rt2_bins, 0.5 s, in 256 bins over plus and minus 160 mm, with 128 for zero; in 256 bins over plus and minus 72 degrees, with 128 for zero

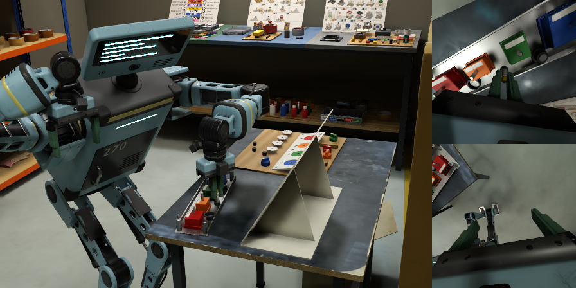R 342 -323 278, 0 0 -100, 0 -100 0, 110. L 497 35 40, 0 1 -100, 20 98 0, 11. Base. Camera 1480 -999 776, -64 67 -37, 74 67 -4

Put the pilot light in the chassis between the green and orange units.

0 128 128 128 128 128 128 0 128 128 124 128 128 128 205 128 128 128
